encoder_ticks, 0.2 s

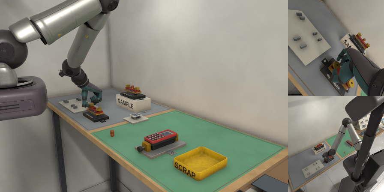R joints 0 62 51 125 46 -51 -62, 368 294 42, -1 -1 -100, 87 50 -1, 19, tips 17 23 106, 17 71 108, 7 43 74, -10 41 66, -21 39 60. Torso joints 776. Base. Camera 114 -811 379, 42 87 -25, 90 -44 -1
2043,2756,2628,3466,2572,1469,1338,19,17,23,106,17,71,108,7,43,74,-10,41,66,-21,39,60,776,0,0,2048

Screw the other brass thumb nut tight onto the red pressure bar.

2119,2714,2568,3429,2393,1835,1101,19,17,23,106,17,71,107,7,44,73,-10,41,67,-21,39,59,776,0,0,2048
